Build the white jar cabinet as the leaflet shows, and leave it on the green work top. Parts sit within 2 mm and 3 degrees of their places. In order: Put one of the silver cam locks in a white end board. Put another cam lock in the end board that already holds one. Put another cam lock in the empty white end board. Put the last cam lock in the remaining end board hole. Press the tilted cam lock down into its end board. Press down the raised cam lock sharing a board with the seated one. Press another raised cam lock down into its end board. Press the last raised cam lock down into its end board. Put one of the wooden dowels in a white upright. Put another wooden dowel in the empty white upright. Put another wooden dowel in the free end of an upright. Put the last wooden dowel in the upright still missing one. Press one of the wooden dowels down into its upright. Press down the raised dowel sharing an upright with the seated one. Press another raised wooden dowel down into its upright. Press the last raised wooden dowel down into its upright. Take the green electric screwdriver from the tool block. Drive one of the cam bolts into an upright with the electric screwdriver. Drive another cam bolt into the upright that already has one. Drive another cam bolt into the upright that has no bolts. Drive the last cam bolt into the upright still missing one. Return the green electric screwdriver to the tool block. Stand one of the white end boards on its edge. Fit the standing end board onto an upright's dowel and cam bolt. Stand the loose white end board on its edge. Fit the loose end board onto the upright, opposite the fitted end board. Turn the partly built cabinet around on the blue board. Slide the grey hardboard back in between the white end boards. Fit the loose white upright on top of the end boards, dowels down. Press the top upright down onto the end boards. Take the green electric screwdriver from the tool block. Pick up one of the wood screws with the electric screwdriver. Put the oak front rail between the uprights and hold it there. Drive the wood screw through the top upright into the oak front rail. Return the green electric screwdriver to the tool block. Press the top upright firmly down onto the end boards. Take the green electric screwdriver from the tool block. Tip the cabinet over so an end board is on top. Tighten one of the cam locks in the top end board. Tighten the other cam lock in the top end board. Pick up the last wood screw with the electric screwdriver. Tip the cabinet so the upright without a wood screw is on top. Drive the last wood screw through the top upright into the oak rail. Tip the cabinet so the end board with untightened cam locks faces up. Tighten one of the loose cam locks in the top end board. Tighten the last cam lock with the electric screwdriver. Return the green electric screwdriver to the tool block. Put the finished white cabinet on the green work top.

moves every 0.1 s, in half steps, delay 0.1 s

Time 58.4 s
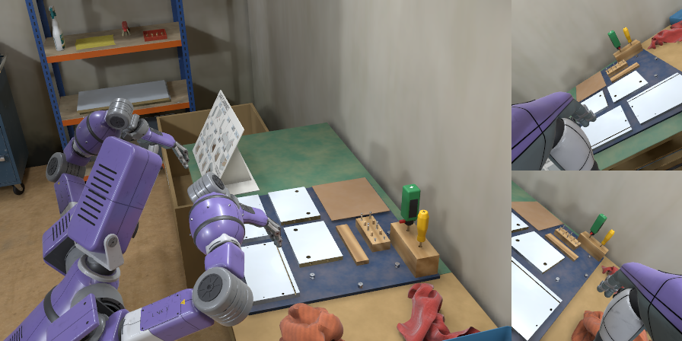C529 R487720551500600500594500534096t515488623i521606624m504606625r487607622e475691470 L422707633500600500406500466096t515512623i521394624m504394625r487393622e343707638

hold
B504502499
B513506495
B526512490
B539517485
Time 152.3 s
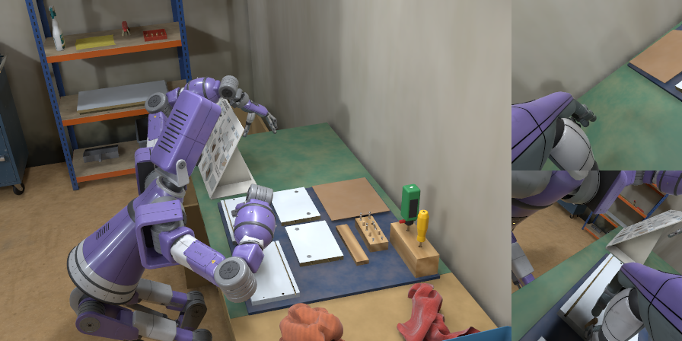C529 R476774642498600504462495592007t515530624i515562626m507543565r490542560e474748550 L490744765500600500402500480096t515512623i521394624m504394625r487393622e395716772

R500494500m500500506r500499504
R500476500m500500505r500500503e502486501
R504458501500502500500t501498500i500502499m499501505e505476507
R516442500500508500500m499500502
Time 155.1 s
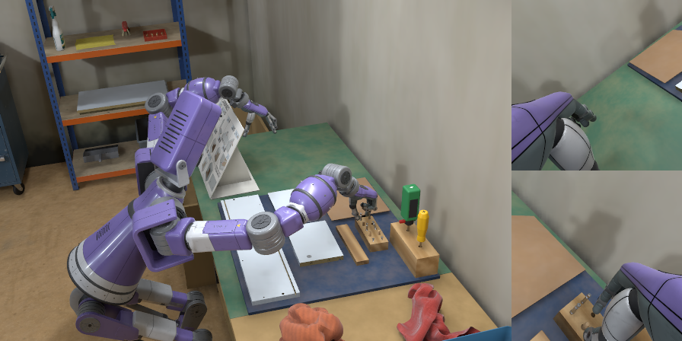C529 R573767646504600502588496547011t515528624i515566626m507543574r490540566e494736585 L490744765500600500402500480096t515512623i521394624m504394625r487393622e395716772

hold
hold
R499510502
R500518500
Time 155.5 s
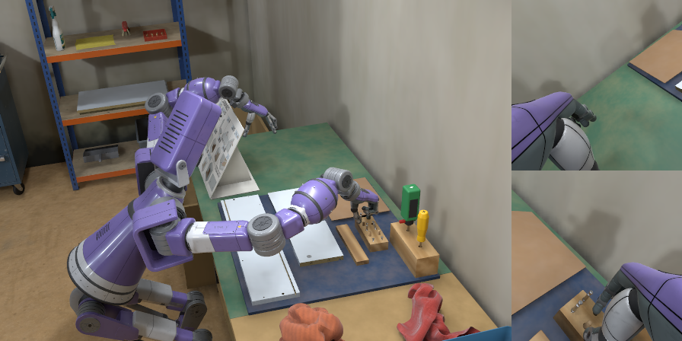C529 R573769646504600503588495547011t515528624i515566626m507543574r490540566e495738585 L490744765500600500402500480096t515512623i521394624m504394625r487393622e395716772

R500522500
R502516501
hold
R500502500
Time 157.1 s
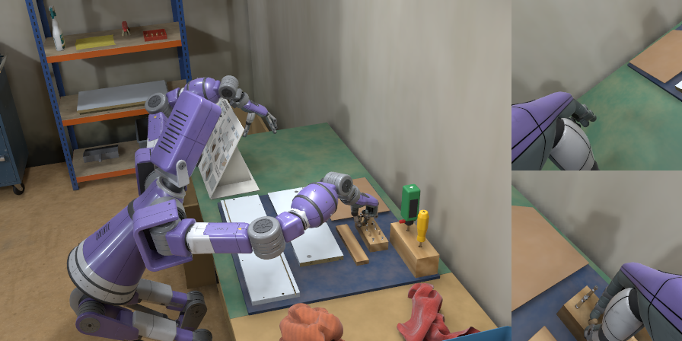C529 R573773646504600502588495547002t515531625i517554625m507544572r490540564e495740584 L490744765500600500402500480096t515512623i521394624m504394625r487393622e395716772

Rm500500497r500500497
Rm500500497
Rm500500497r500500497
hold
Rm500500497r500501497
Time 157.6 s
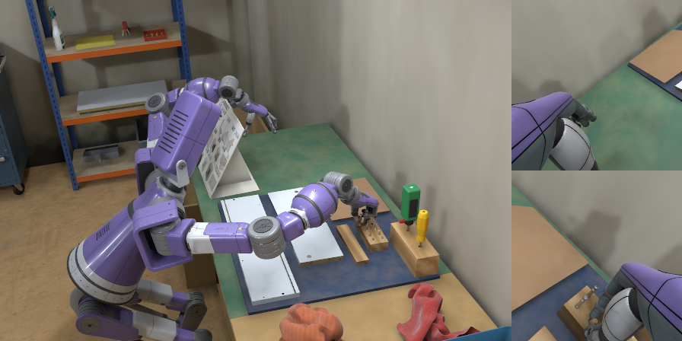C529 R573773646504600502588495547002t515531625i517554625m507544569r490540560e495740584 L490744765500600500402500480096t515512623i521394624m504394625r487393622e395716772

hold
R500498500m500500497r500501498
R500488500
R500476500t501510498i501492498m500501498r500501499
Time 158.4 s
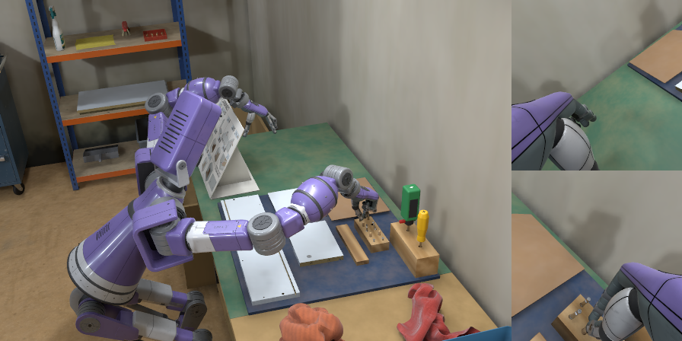C529 R573766646504600503588495547000t515537624i517550624m507545564r490543557e495738585 L490744765500600500402500480096t515512623i521394624m504394625r487393622e395716772

R451462490500484500500t500503501
R455484491500484500500
R481500495500492500500t500506500
R499502502t500506498i500495498m499500500
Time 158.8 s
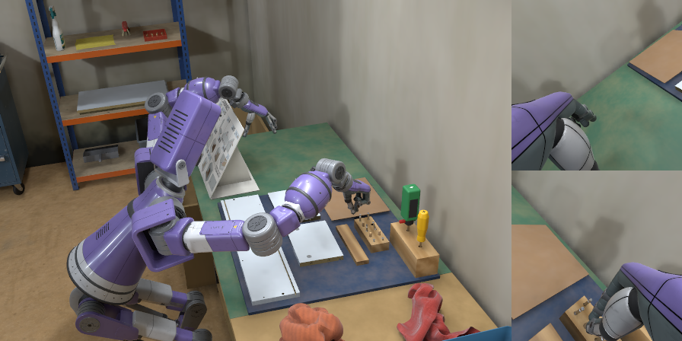C529 R566759644504600503584495555000t515539625i517552626m507544574r490540566e492734580 L490744764500600500402500480096t515512623i521394624m504394625r487393622e395716772

Rt501510497i501490497m500500497r500500497
Rt501505498i501494498
Rm500500497
R510506500500504500500t501502499i500498500m500500499
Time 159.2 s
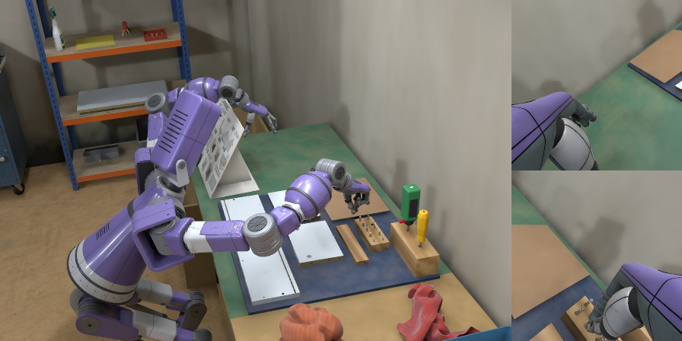C529 R566760645504600503584495555000t515540625i517551625m507544572r490540563e492734580 L490744765500600500402500480096t515512623i521394624m504394625r487393622e395716772

R523512501500510500500t500495500i499507501m500500501r500500502
R528524500500514500500t500489499i498514500m500500503r500500503
R527534499500514500500t500489500i498517501
R520540501i499510499
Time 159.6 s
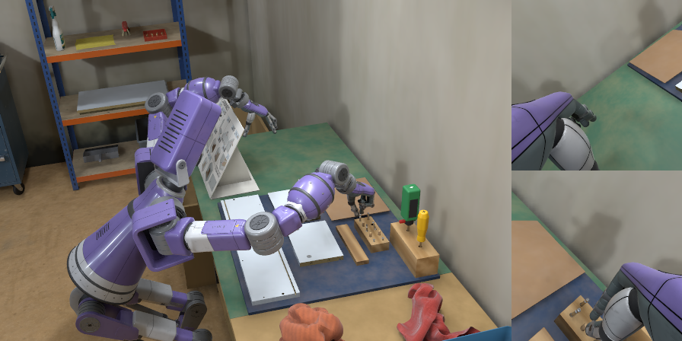C529 R570762645504600503587495550000t515536624i516555627m506544572r490540565e493735582 L490744765500600500402500480096t515512623i521394624m504394625r487393622e395716772

R513536500500504500500
R506522499
hold
R500502500
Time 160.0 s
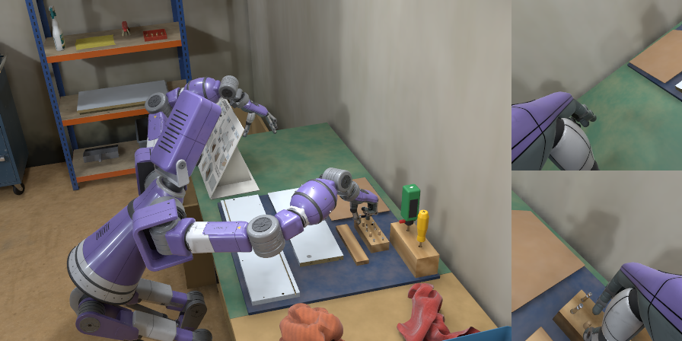C529 R573769645504600502589495546011t515528625i515565626m506544574r490540566e495738584 L490744765500600500402500480096t515512623i521394624m504394625r487393622e395716772

hold
Rt500501500
R500506500
R502516501
R502520501
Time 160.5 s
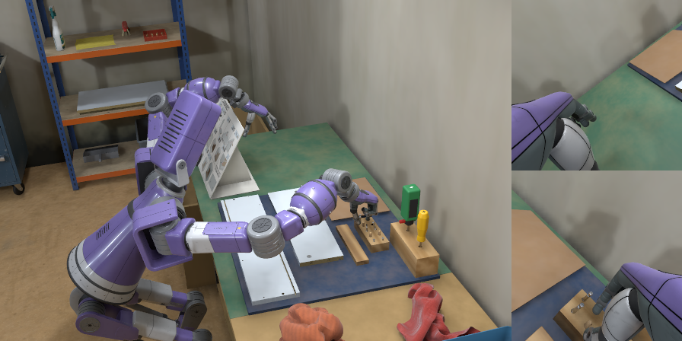C529 R573770645504600502589495546011t515528625i515565626m506544574r490540566e495739584 L490744765500600500402500480096t515512623i521394624m504394625r487393622e395716772

R500518500
R501512498
hold
R500500500
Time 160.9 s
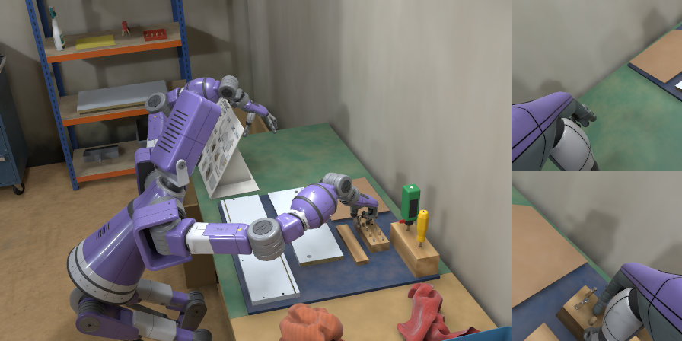C529 R573773645504600502589495546010t515528625i515564625m506544574r490540566e495740583 L490744765500600500402500480096t515512623i521394624m504394625r487393622e395716772

Rt500503500i500498500
Rt500506500i500495500
hold
Rt500506500i500494500
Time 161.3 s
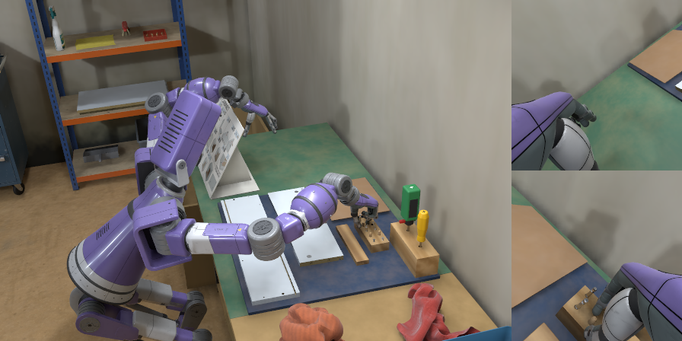C529 R573773645504600502589495546007t515531625i515563626m506544574r490540566e495740583 L490744765500600500402500480096t515512623i521394624m504394625r487393622e395716772

Rt500501500i501494500
Rt500500499i501494500
Ri501494500
Rt500504499i500497499
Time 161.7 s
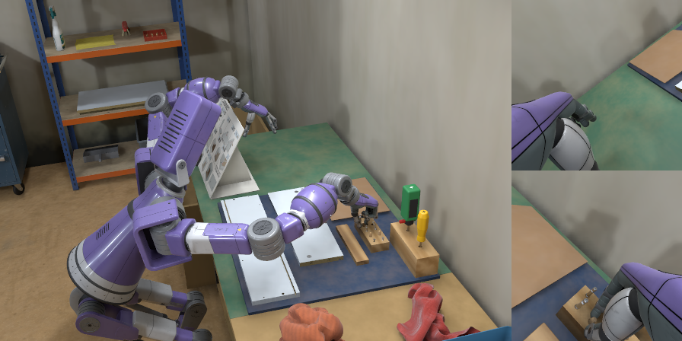C529 R573773645504600503589495546003t515532625i516557626m506544574r490540566e495740583 L490744765500600500402500480096t515512623i521394624m504394625r487393622e395716772

Rt501509498i501494497m500500499r500500499
Rt501511498i502491496m500500497r500500497
hold
Rm500500497r500500497
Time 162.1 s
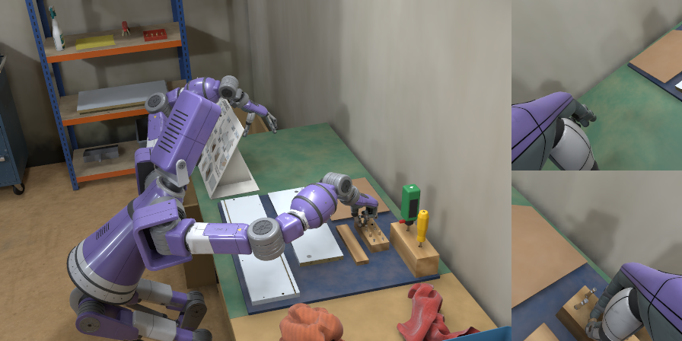C529 R573773645504600502589495546000t515536624i517555625m506544572r490540564e495740583 L490744765500600500402500480096t515512623i521394624m504394625r487393622e395716772

Rm500500497r500500497
Rm500500497
Rm500500497r500500497
hold
Rm500500497r500501497
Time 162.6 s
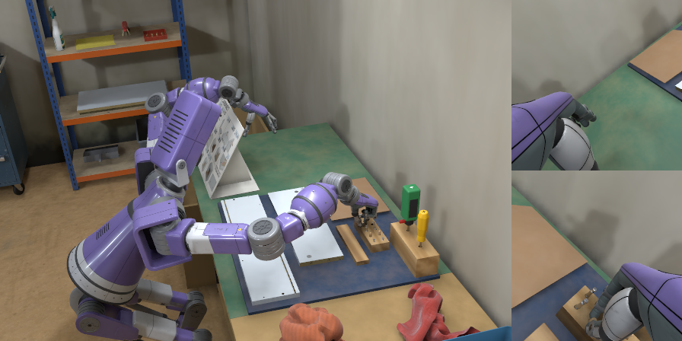C529 R573773645504600502589495546000t515536624i517555626m506544568r490540561e495740583 L490744765500600500402500480096t515512623i521394624m504394625r487393622e395716772

hold
hold
R500492500m500500497r500501498
R500480500
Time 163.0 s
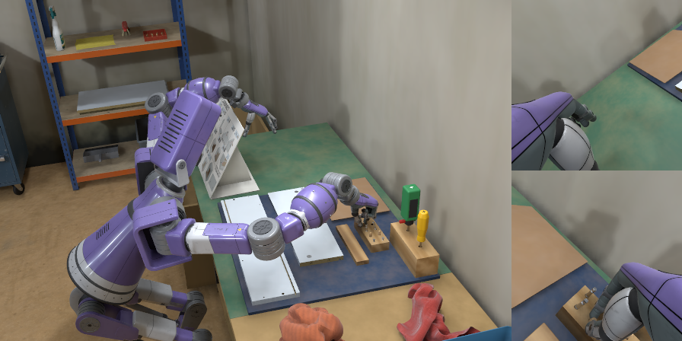C529 R573773645504600502589495546000t515536624i517555626m506544565r490541558e495740583 L490744765500600500402500480096t515512623i521394624m504394625r487393622e395716772

R500470500
R500468500m500501499r500502499
R497456500e496476505
R488446498500496500500e496470502
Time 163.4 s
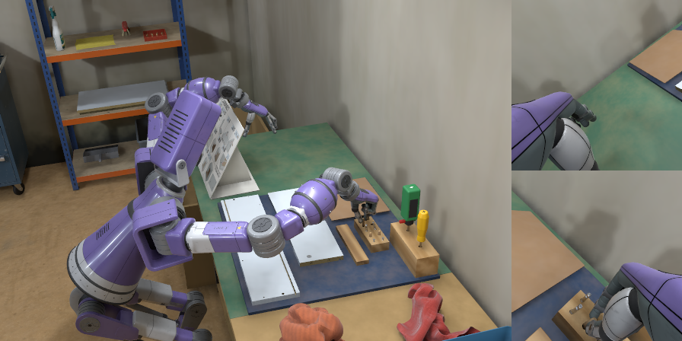C529 R573769645504600502589495546000t515536624i517555625m506544563r490542556e495738584 L490744765500600500402500480096t515512623i521394624m504394625r487393622e395716772

R457456493500486500500e487480469
R425478487500474500500e475500436
R403492482500466500500e467510421
R393498482500464500500e463512420
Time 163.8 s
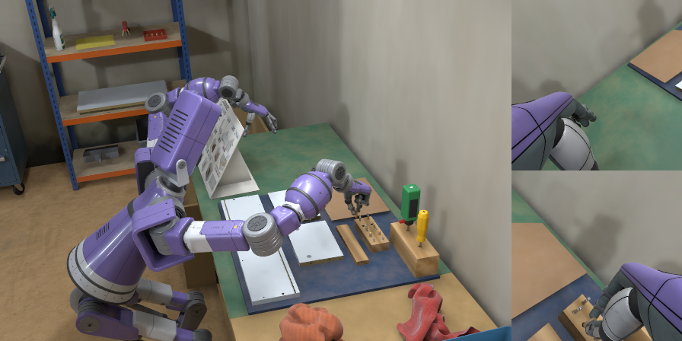C529 R564760643504600503584495554000t515536624i517555625m506545563r490544555e492735578 L490744765500600500402500480096t515512623i521394624m504394625r487393622e395716772

R389500481500462500500e459514424
R387502479500460503500e458516431
R389502481500460503500e460516441
R390502482500462503500e459514446
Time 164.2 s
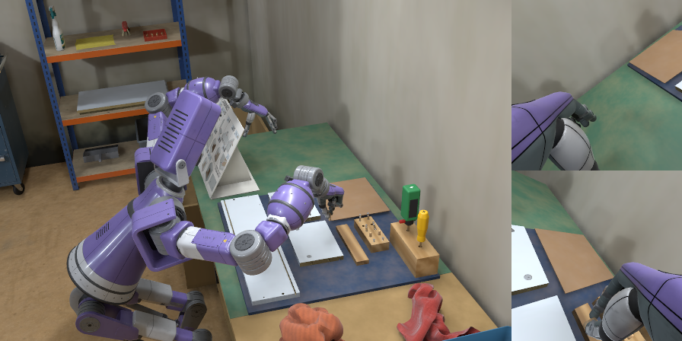C529 R542759639504600504566494575000t515536624i517555625m506545563r490544555e483737562 L490744765500600500402500480096t515512623i521394624m504394625r487393622e395716772

R388500482500462503500e457512449
R389500481500460503500e455510455
R389502481500460503500
R392502483500462503500t502508497
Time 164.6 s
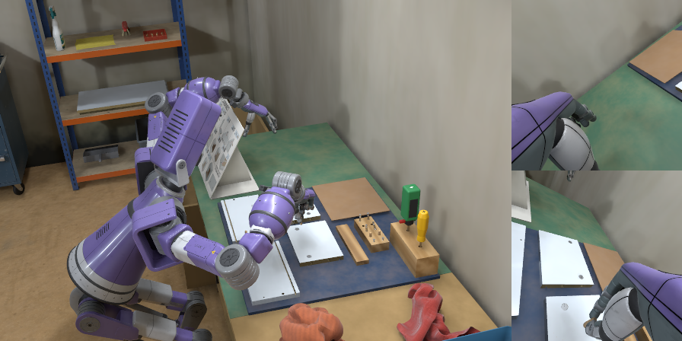C529 R519759636503600505543494590000t515536624i517555625m506545563r490544555e474740551 L490744765500600500402500480096t515512623i521394624m504394625r487393622e395716772

R392508483499462502500
R400516482499466502500
R429538488500476503500
R460558492500486503500
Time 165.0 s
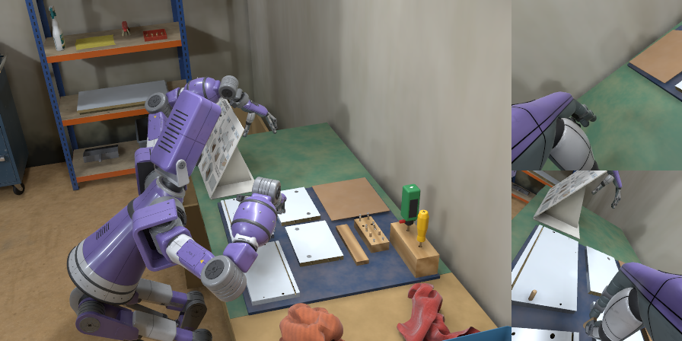C529 R497761632502600505519495598000t516537624i517555625m506545563r490544555e466743544 L490744765500600500402500480096t515512623i521394624m504394625r487393622e395716772

R484554497
R494538501
R499520502
hold
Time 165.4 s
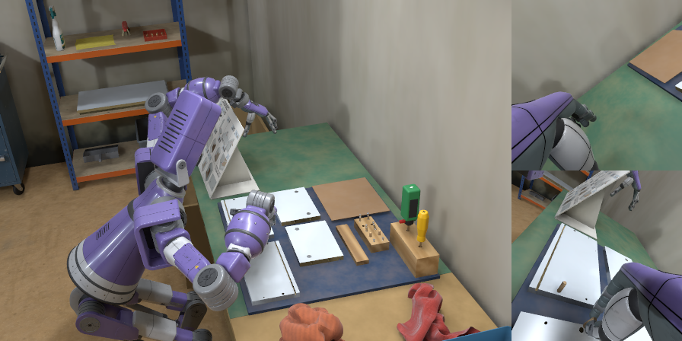C529 R492770631501600505513495599000t516537624i517555625m506545563r490544555e461746541 L490744765500600500402500480096t515512623i521394624m504394625r487393622e395716772

hold
hold
R501500498498500499500
R501502498497500497500
R501502498
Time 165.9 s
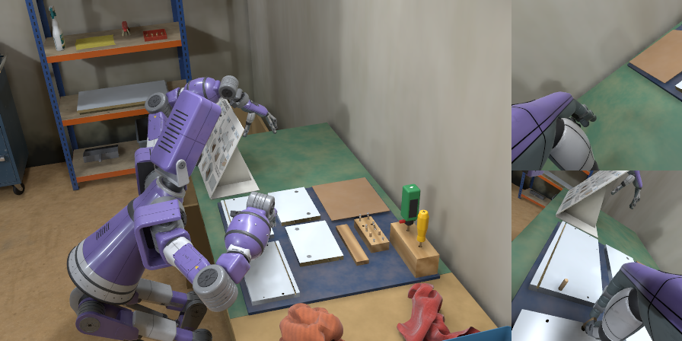C529 R492772631501600505513495599000t516537624i517555625m506545563r490544555e461746541 L490744765500600500402500480096t515512623i521394624m504394625r487393622e395716772

hold
hold
R500502500
R497504500
R497506500
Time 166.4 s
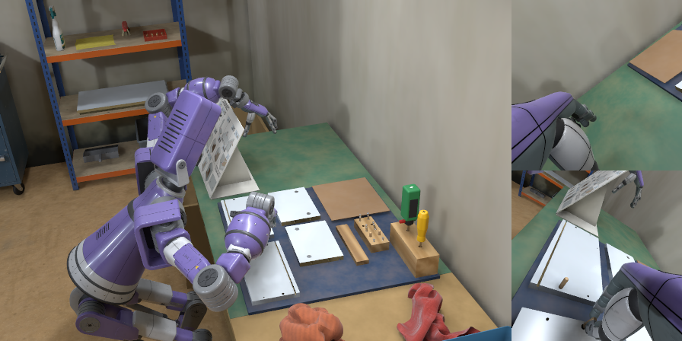C529 R492772631502600504513496599000t516537624i517555625m506545563r490544555e461746541 L490744765500600500402500480096t515512623i521394624m504394625r487393622e395716772

R500506500
R500506500
R500506500
R500504500
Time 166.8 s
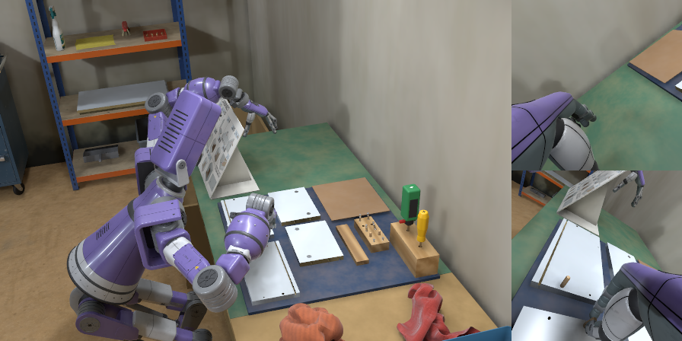C529 R492774631502600504513496599000t516537624i517555625m506545563r490544555e461747541 L490744765500600500402500480096t515512623i521394624m504394625r487393622e395716772

hold
hold
Rt501505499i500494498
Rt500501500i500498500
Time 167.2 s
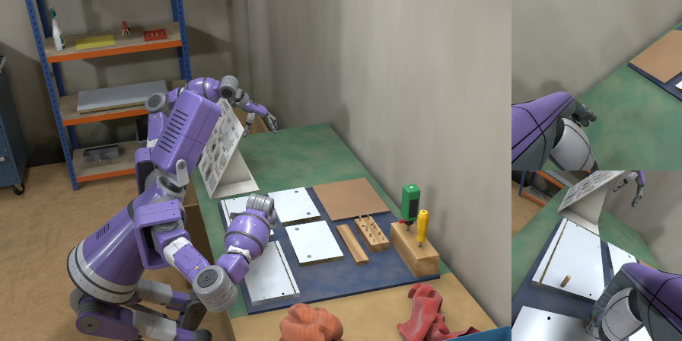C529 R492774631502600504513496599000t516537624i517555626m506545563r490544555e461747540 L490744765500600500402500480096t515512623i521394624m504394625r487393622e395716772

Rt500499500i500501500
Rt500499500i500501500
Rt500498500i500502500
Rt500497500i500502500
